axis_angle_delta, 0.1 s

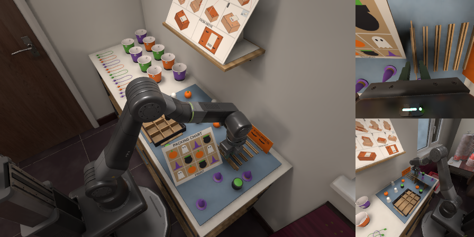R 592 -186 70, 0 0 -100, 100 0 0, 23. Base. Camera 184 -447 883, 31 55 -78, 84 -54 -4

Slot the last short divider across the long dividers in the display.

position: 0.0 -2.4 -1.3
